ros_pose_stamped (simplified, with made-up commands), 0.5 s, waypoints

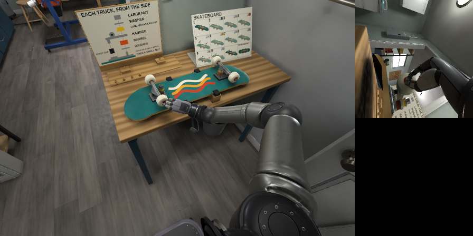R 588 -192 108, 85 40 -34, -4 70 71, 3, tips 12 27 104, 14 48 106, 6 37 53, -8 36 46. Base. Head -25 52. Camera 119 -35 635, 56 -26 -79, -42 -91 0
pose: {position: {x: 0.5876, y: -0.1915, z: 0.1075}, orientation: {x: 0.171, y: 0.801, z: 0.346, w: 0.457}}
gripper: {position: 0.0027}
thumb: {thumb_x: 0.0119, thumb_y: 0.0272, thumb_z: 0.1042}
index: {index_x: 0.0138, index_y: 0.0478, index_z: 0.1058}
middle: {middle_x: 0.0058, middle_y: 0.0374, middle_z: 0.0532}
ring: {ring_x: -0.0082, ring_y: 0.0358, ring_z: 0.0465}
base: {forward: 0.0000, left: 0.0000, turn_left: 0.000}
head: {pan: -0.435, tilt: 0.906}

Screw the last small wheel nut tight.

pose: {position: {x: 0.5874, y: -0.1921, z: 0.1053}, orientation: {x: 0.165, y: 0.808, z: 0.332, w: 0.457}}
gripper: {position: 0.0003}
thumb: {thumb_x: 0.0129, thumb_y: 0.0302, thumb_z: 0.1032}
index: {index_x: 0.0138, index_y: 0.0448, index_z: 0.1048}
ring: {ring_x: -0.0081, ring_y: 0.0358, ring_z: 0.0464}
base: {forward: 0.0000, left: 0.0001, turn_left: 0.000}
